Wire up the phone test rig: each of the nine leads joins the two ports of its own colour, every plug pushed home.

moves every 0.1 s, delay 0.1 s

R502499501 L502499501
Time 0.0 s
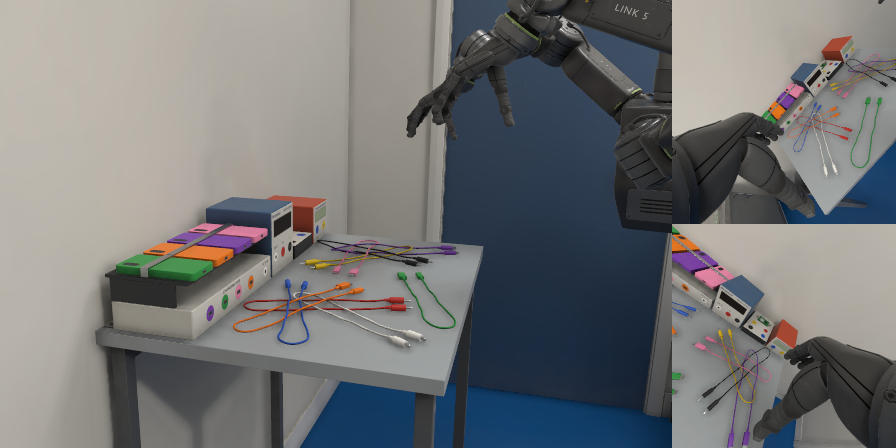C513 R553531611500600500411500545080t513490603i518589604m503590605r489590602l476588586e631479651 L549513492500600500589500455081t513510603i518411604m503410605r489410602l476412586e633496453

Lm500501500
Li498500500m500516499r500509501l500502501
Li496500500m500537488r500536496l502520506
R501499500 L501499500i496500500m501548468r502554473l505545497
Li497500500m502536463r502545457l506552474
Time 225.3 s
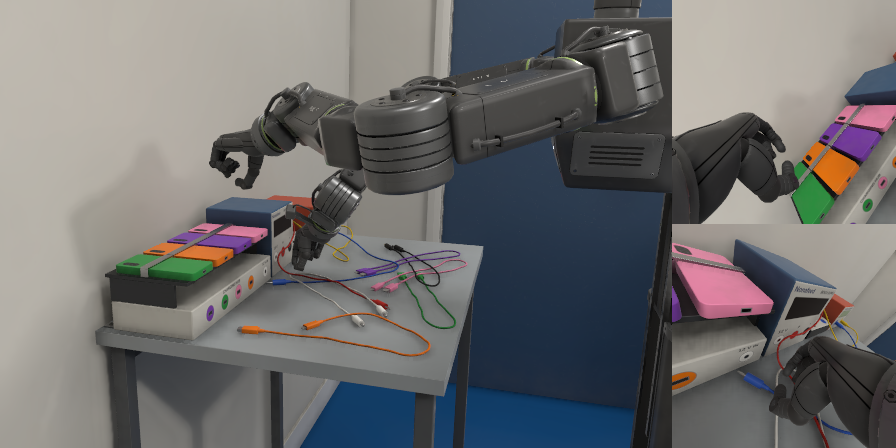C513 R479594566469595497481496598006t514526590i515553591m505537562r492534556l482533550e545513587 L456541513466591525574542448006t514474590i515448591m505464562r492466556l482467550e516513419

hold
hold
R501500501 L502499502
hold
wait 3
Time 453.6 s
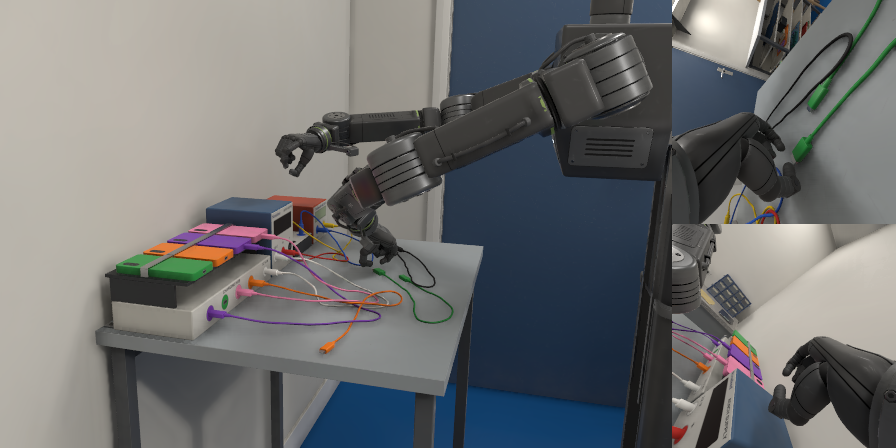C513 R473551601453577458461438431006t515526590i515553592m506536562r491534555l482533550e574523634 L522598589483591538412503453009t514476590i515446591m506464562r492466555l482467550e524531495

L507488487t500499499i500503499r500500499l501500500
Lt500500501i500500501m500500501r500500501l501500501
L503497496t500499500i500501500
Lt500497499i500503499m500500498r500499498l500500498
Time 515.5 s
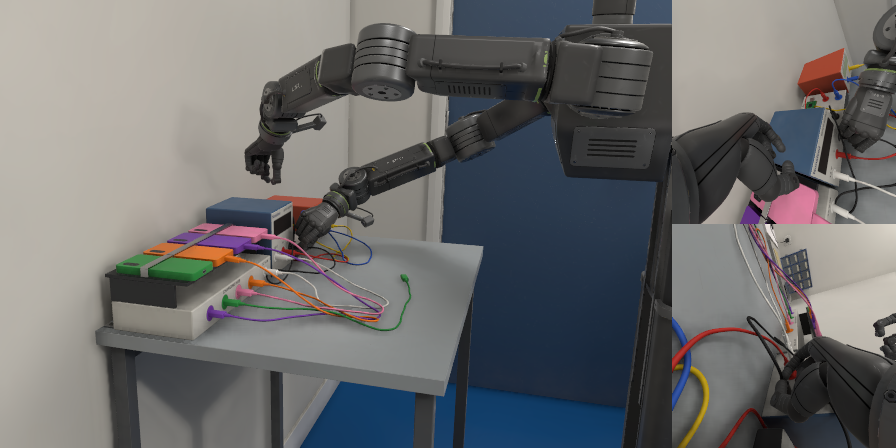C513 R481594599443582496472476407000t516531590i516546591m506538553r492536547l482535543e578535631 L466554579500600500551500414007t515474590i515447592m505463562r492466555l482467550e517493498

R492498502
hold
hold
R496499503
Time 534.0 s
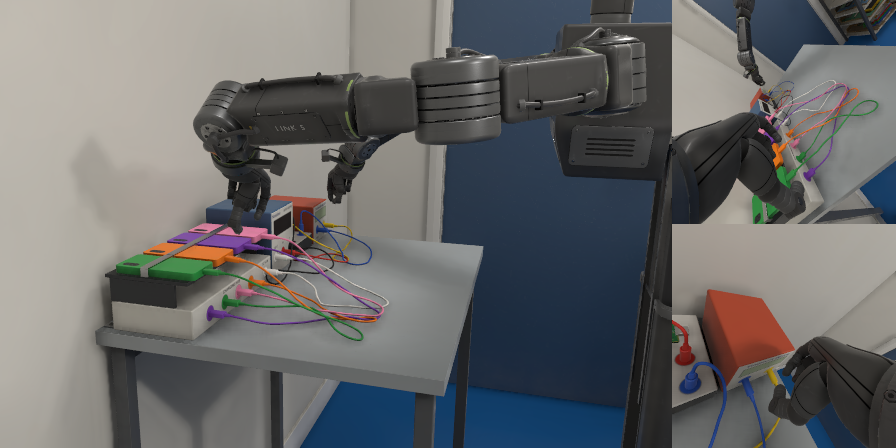C513 R500581651486599497488502599006t515526590i515553592m505537562r492534556l482533550e578504643 L466552488482598512470506405038t513496596i513426597m505463562r492466555l482467550e531503431

R512524521488533503500
R511522518489530503500
R510518516491526503500e493511493
R508513512493519502500e493507494
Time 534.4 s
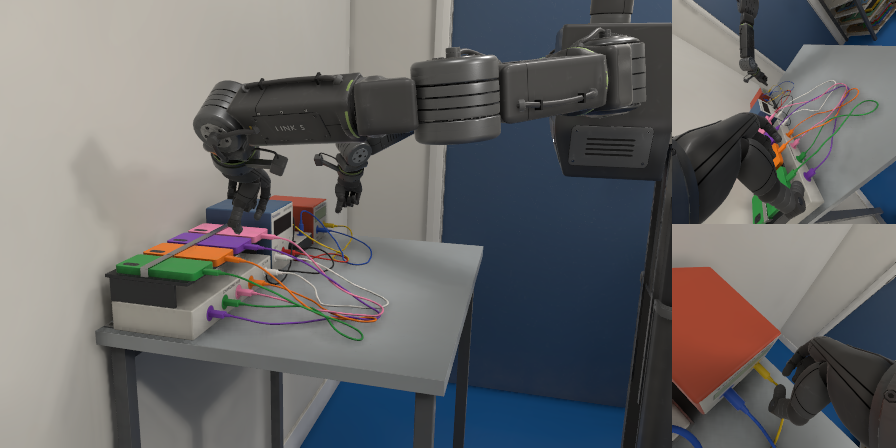C513 R503588656481598490518513597006t515526590i515553592m505537562r492534556l482533550e577510641 L466552488482598512470506405038t513496596i513426597m505463562r492466555l482467550e531503431

R505508508495513502500e496507496
Re497505497
hold
hold
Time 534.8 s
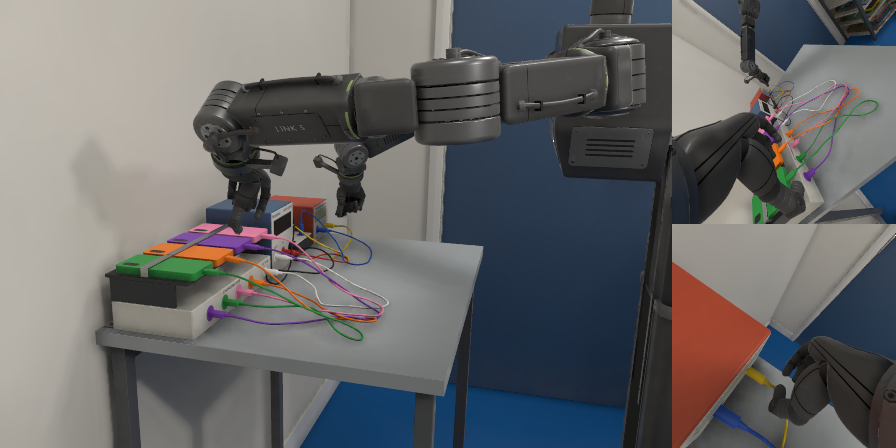C513 R504590658478597488529518594006t515526590i515553592m505537562r492534556l482533550e576511640 L466552488482598512470506405038t513496596i513426597m505463562r492466555l482467550e531503431

R502500500
hold
hold
hold
R501499500
hold
R501499501
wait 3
R501501500
R500503500
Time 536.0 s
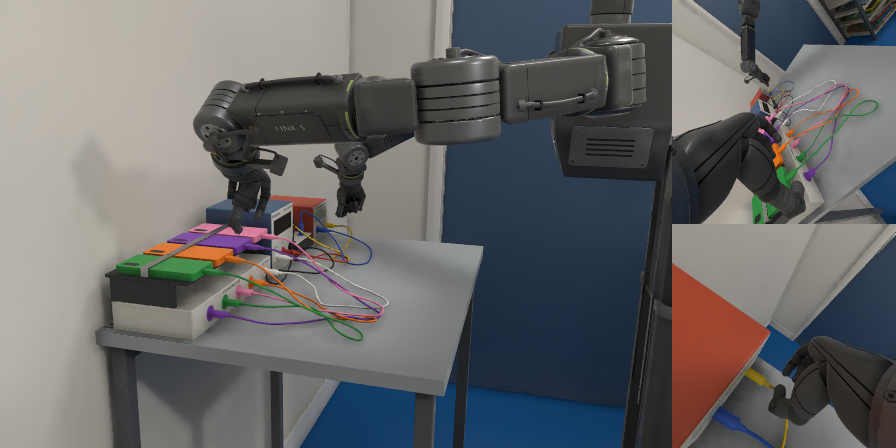C513 R504590658478597488529518594006t515526590i515553592m505537562r492534556l482533550e576511640 L466552488482598512470506405038t513496596i513426597m505463562r492466555l482467550e531503431

R499506500
R498509500
R497513499
R496515499
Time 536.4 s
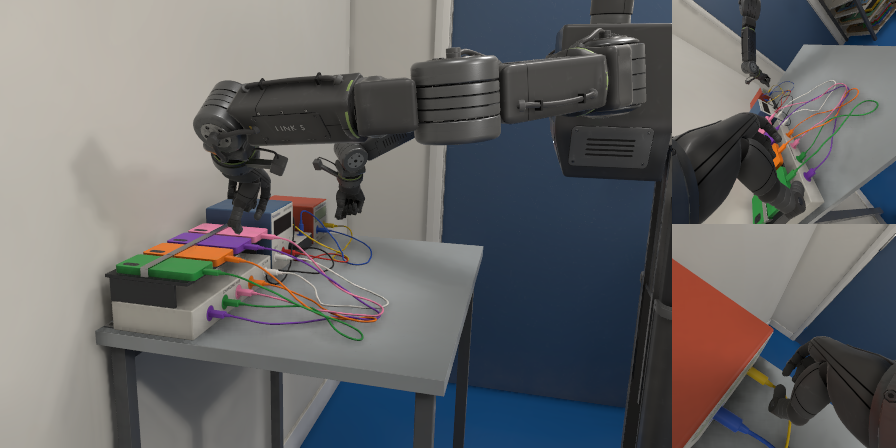C513 R503593658478597488529518594006t515526590i515553592m505537562r492534556l482533550e575513638 L466552488482598512470506405038t513496596i513426597m505463562r492466555l482467550e531503431

R496513498
R497510499
hold
hold
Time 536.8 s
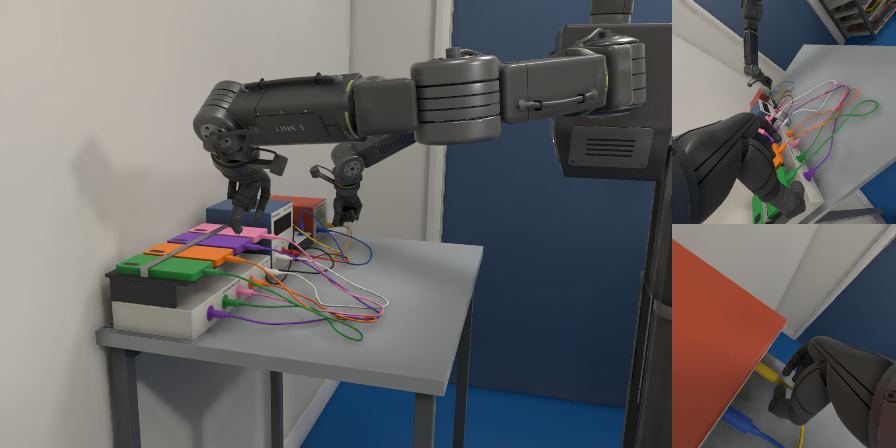C513 R502597658478597488529518594006t515526590i515553592m505537562r492534556l482533550e572516636 L466552488482598512470506405038t513496596i513426597m505463562r492466555l482467550e531503431

hold
hold
Rt500504500i501495500
hold
Ri501495500
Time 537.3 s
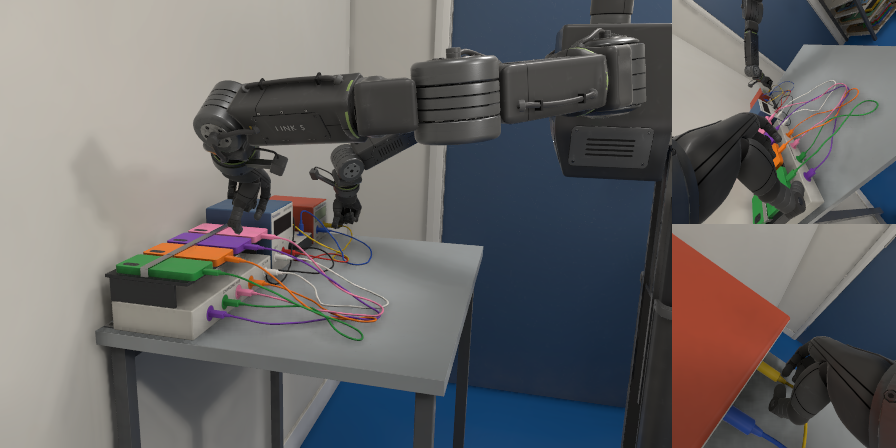C513 R501597658478597488529518594002t515528590i516550592m505537562r492534556l482533550e572516636 L466552488482598512470506405038t513496596i513426597m505463562r492466555l482467550e531503431

R500499500t500503500i500495500
Ri500495500
R500498500t500503500i500495499
Rt500502498i500497497r500500499
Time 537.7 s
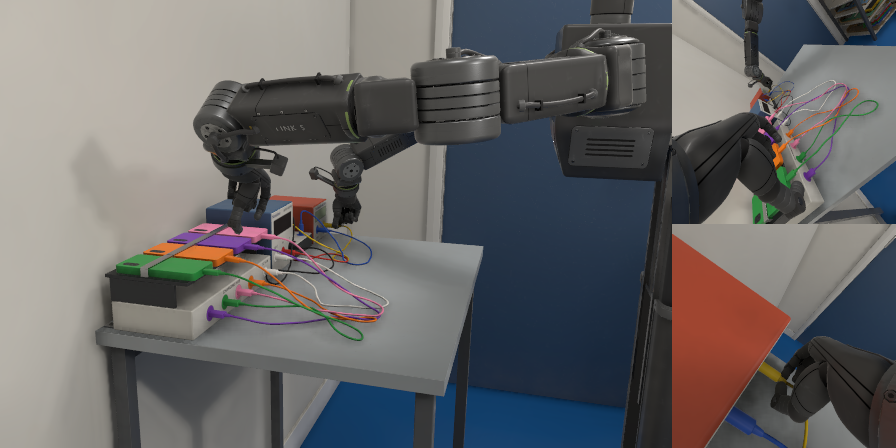C513 R501597658478597488529518594000t514530591i515546593m505537562r492534556l482533550e572516636 L466552488482598512470506405038t513496596i513426597m505463562r492466555l482467550e531503431

Rt501505496i501494495m500500498r500500497l500500498
Rt501511494i502489493m500500497
Rl501500498
R501499500i502490495m500500497r500500498l501500498
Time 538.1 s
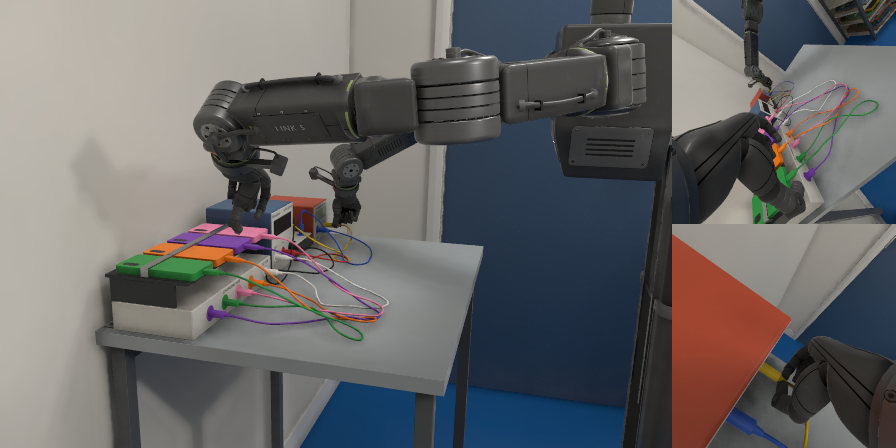C513 R501597658478597488529518594000t514532590i517545591m505537559r492534553l482533548e572516635 L466552488482598512470506405038t513496596i513426597m505463562r492466555l482467550e531503431

Rr500500498
R500499500m500500497r500500498l500500498
R499499500r500500498l500500498
R498499500
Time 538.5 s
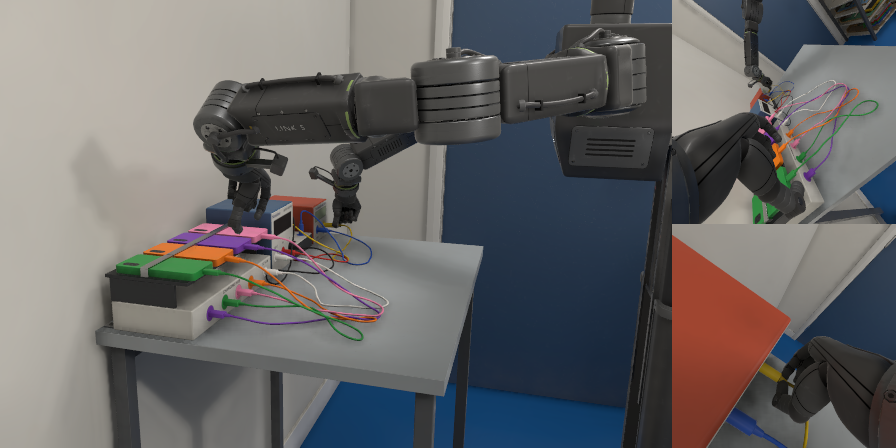C513 R501597658478597489529518594000t514532590i516545592m505537556r492534550l482533545e572516635 L466552488482598512470506405038t513496596i513426597m505463562r492466555l482467550e531503431

R497499501m500500498r500500498l500500498
R497499501
R496500500
R496500499i502489493m500501498r500501499l500501499
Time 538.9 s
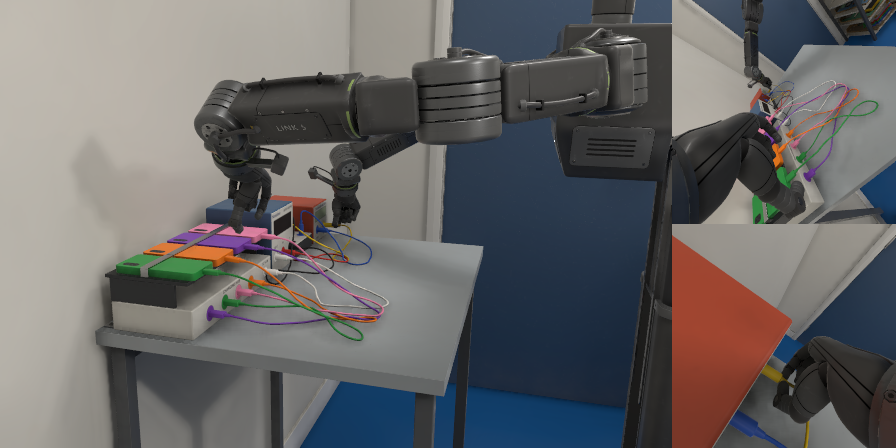C513 R500597658478597489529518594000t513532590i516545592m505537554r492534549l482533544e571517634 L466552488482598512470506405038t513496596i513426597m505463562r492466555l482467550e531503431

R496500498
R496499499
R496498499500500500500
Rr499501499l500501499
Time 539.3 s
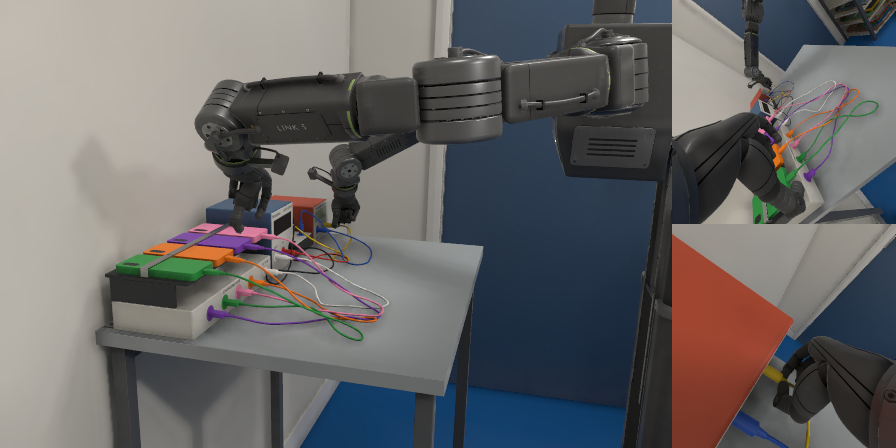C513 R500597658478597489530518594000t513532590i516545592m505538553r492535548l482534543e571517634 L466552489482598512470506405038t513496596i513426597m505463562r492466555l482467550e531503432

R496498500
R496499500
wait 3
R497499500t503508496i501491494r500501500l500500501
R499499499t502503498i500497497m500499504r500500501l501498502
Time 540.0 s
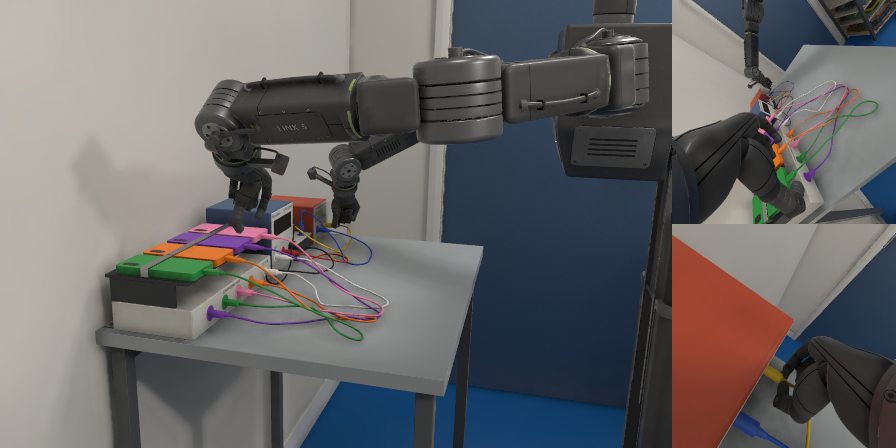C513 R500597658478597489530518594000t513532590i516545592m505538553r491535547l482535542e571517634 L466552488482598512470506405038t513496596i513426597m505463562r492466555l482467550e531503432

R501499499t502497500i499505499m500500505r500499506l501499504
R502499500t501494501i499507500m500498507r500498507l500499504
R503498500t501494501i498507500m500499506l500499503
R505497500i499505500m500500505r500500504l500500502
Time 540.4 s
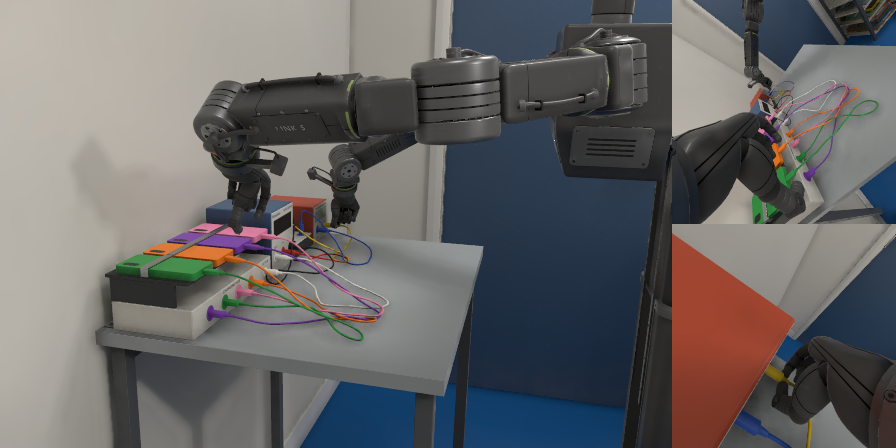C513 R500597658478597489529518594004t514527590i515552592m505536560r491534554l482533547e571517635 L465553488482598512470506405038t513496596i513426597m505463562r492466555l482467550e531503431

R509490500i499502500r500500502
R513482499l500500501
R519471498i500499500l500500501
R525462496l500500501e522471524
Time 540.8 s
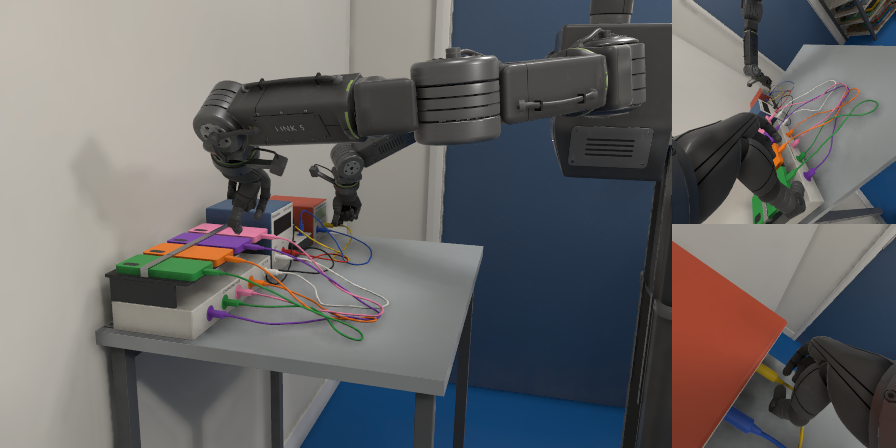C513 R504592658478597489529517594007t514525590i515554592m505537563r492534556l482533548e576513639 L466552488482598512470506405038t513496596i513426597m505463562r492466555l482467550e531503431

R531452493t500501500l500500501e528459526
R536445490t500497500i500503500e529451524
R537440488500500499500t499491500i499509500l501500501e530448520 Le498500502
R536437488t498486501i498514500e529447514
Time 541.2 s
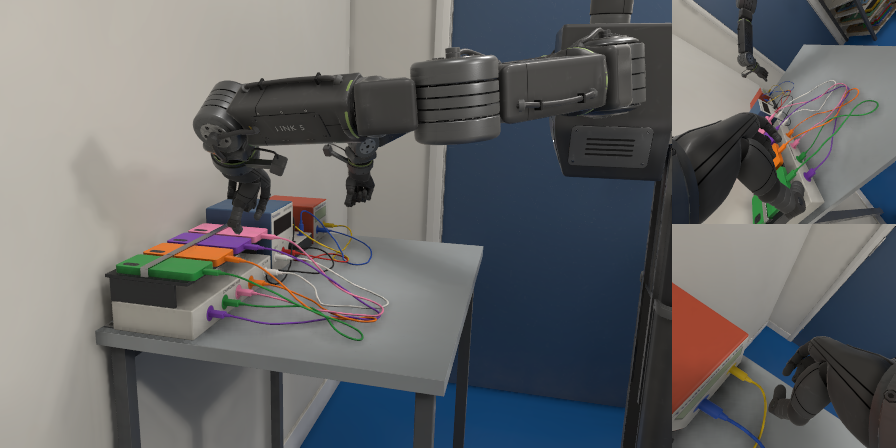C513 R512578655477597489529517594009t514524590i515555592m505537563r492534556l482533549e586498648 L466552488482598512470506405038t513496596i513426597m505463562r492466555l482467550e531502431

R533438488t498484504i498516504e529453510
R528444490t499487505i499513505e524458505
R519461493e516472502
Rt500496502e507485500
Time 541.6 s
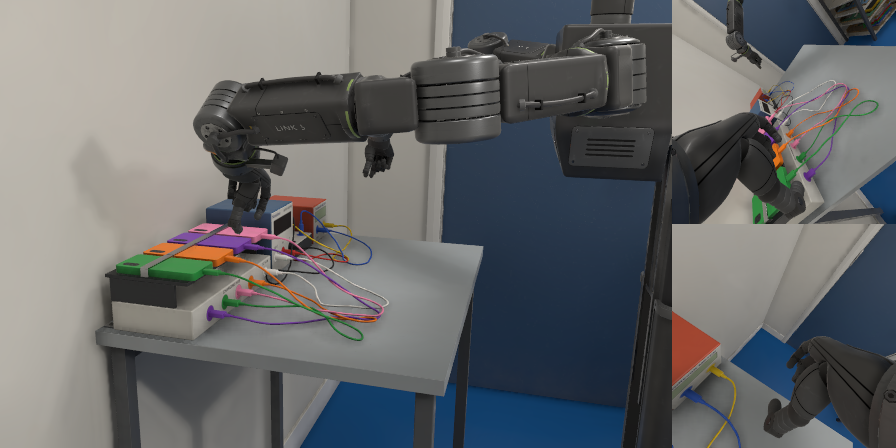C513 R523556651478597489529517594036t513506595i513574597m505537563r492534556l482533550e595484651 L466552488482598512470506405038t513496596i513426597m505463562r492466555l482467550e531503431

hold
R502498500
hold
hold
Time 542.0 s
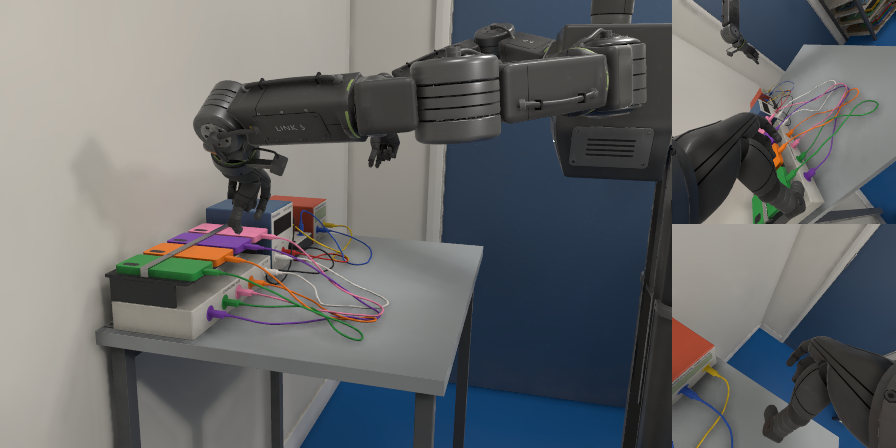C513 R524555651479597489529517594038t513505596i513574597m505537563r492534556l482533550e596482651 L466552489482598512470506405038t513496596i513426597m505463562r492466555l482467550e531503431

hold
L501503506t500495495i500505494
L499508514500500499500t501489495i501511495
L496517530499500499500t501489496i501511496
L494524544t501489498i501510499
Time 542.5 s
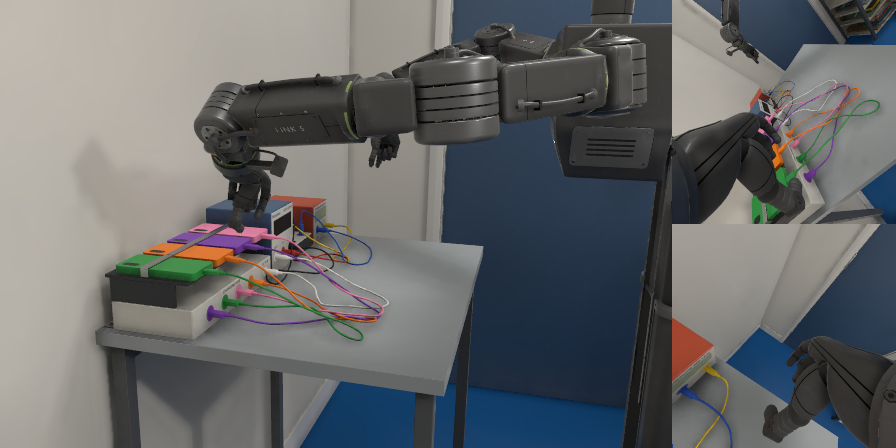C513 R524555651479597489529517594038t513505596i513574597m505537563r492534556l482533550e596482651 L465554491482598512470506405028t513489592i513433592m505463562r492466555l482467550e529504434

L493531556498500499500t501490499i501511500
L492535561498500499500t500491500i500505500
L492535559498500499500t500494500i500505500
L493533552t500496500i500503500
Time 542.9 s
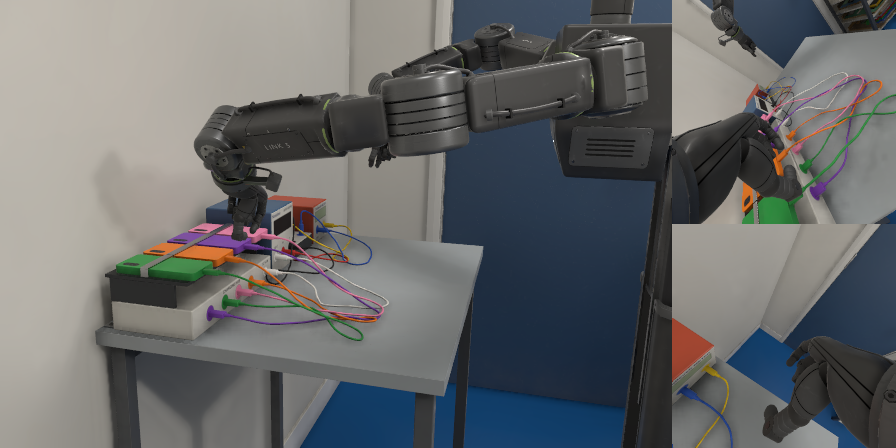C513 R524555651479597489529517594038t513505596i513574597m505537563r492534556l482533550e596482651 L462566512484598510470505405010t514476591i514444592m505463562r492466555l482467550e522510449

L494528540499500500500t500506499i501504499e488513543
L495524527t500504500i500502500
L496520516t500499500
L497518507t501497500
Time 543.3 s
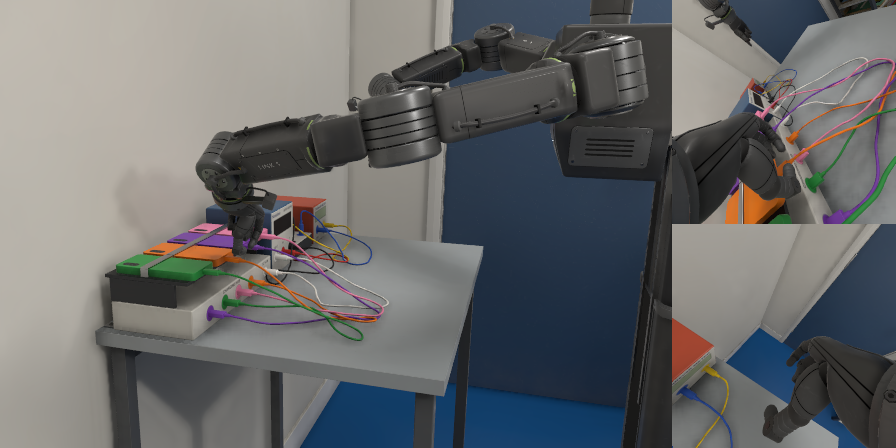C513 R524555651479597489529517594038t513505596i513574597m505537563r492534556l482533550e596482651 L460574522485599509470504405011t514479591i515447592m505463562r492466555l482467550e518514461

L497514503t500496500
L498510501t500499499i500503499
L499506500t500499500i500500499
Lt500499499i500502499
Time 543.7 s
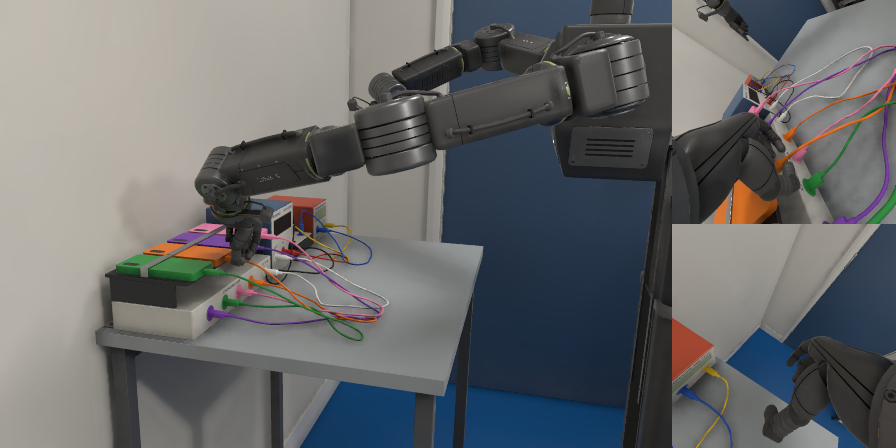C513 R524555651479597489529517594038t513505596i513574597m505537563r492534556l482533550e596482651 L459579524485598509470504405007t514475590i515448592m505463562r492466555l482467550e518516464

Lt500499500i500499500
hold
R501499499
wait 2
Lt500496500i500505500
hold
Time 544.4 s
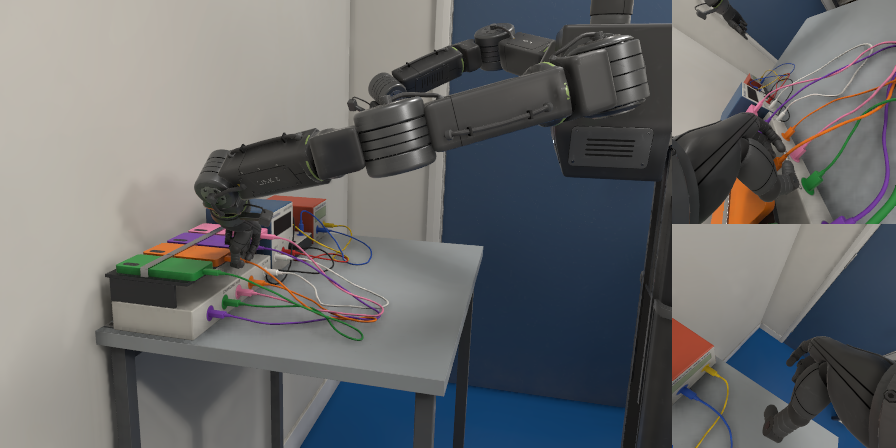C513 R524555651479597489529517594038t513505596i513574597m505537563r492534556l482533550e596482651 L459580524485598509470504405005t514474590i515448591m505463562r492466555l482467550e518517464

Lt500496500
Lt500497500i500505500
Li500505500
Lt500502500i501505500
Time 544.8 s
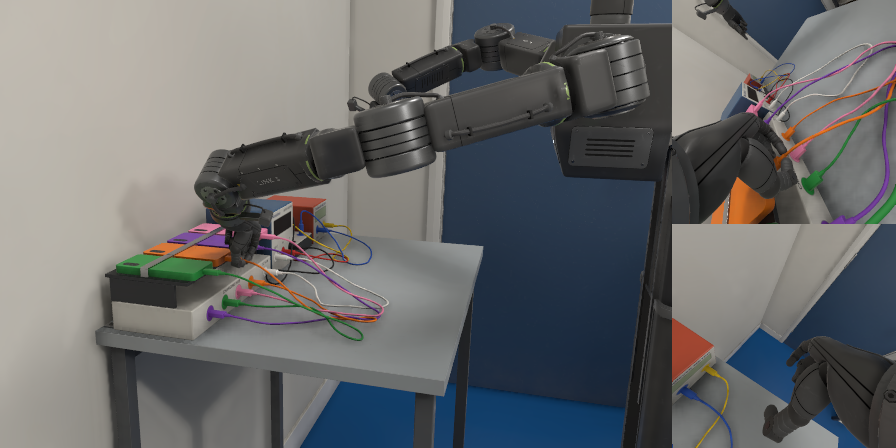C513 R524555651479597489529517594038t513505596i513574597m505537563r492534556l482533550e596482651 L459580524485598509470504405000t514470591i515454592m505463562r492466555l482467550e518517464

Lt500500499i500501499
Lt501495497i501505497m500500499r500500499l500500499
Lt501491496i501507495m500500497r500500497l500500498
Lt501491496
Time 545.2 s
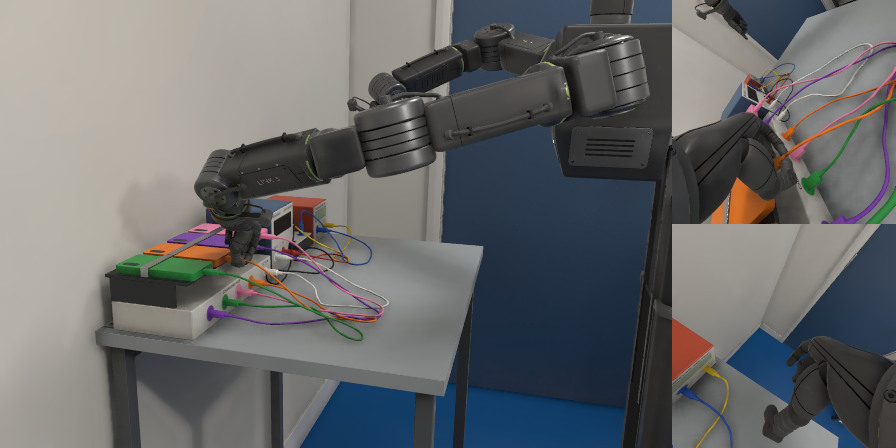C513 R524555651479597489529517594038t513505596i513574597m505537563r492534556l482533550e596482651 L459580524485598509470504405000t515469590i516456591m506463560r492466554l482467549e518517464

L501498499t501492497m500500497l501500498
L501497500m500500497r500500498l501499498
Lr500500498
L500497500m500500497r500500498l500500498
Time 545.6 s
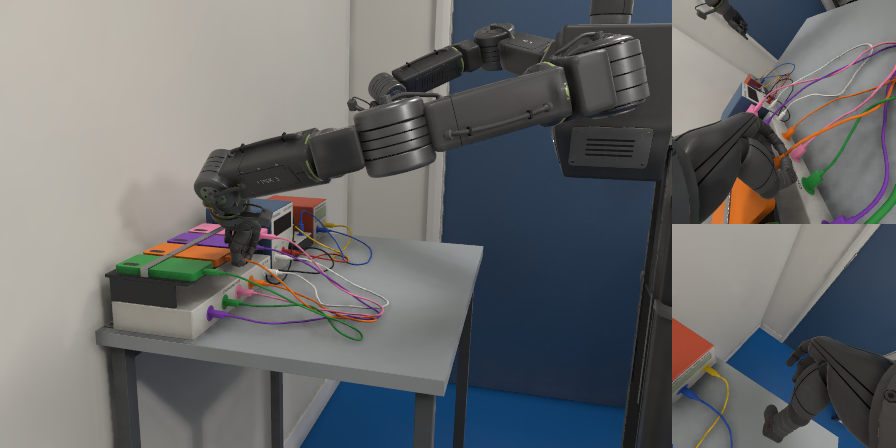C513 R524555651479597489529517594038t513505596i513574597m505537563r492534556l482533550e596482651 L459579524485598509470504405000t515469590i516456591m506463557r492466551l483466546e518516464

hold
L500498500m500500498r500500498l500500498
Lm500500498r500500498
hold
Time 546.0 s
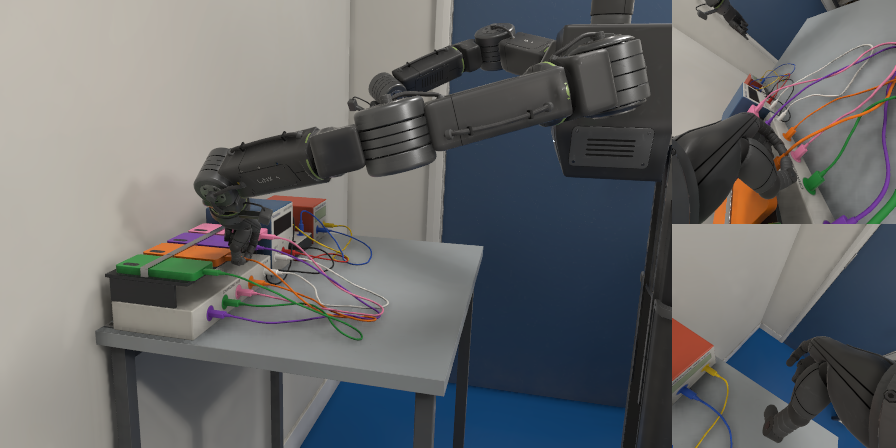C513 R524555651479597489529517594038t513505596i513574597m505537563r492534556l482533550e596482651 L458579524485598509470504405000t515469590i516456591m506463554r492467549l482467544e518516465

hold
L499499499m500499499r499499499l500499499
hold
L498499500
L498499500
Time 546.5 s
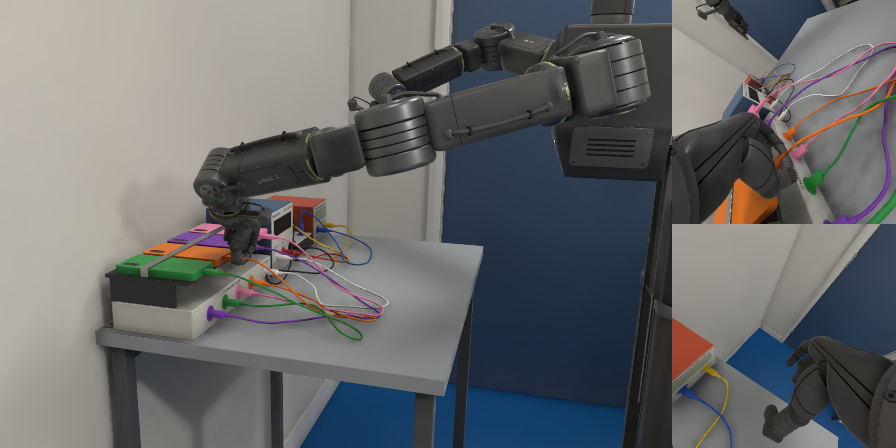C513 R524555651479597489529517594038t513505596i513574597m505537563r492534556l482533550e596482651 L458579524484598509470504405000t516469590i516456591m506462553r491466548l482466543e518516465

L497500500r500499499l500499499
L497500500
L497500499
L496499498
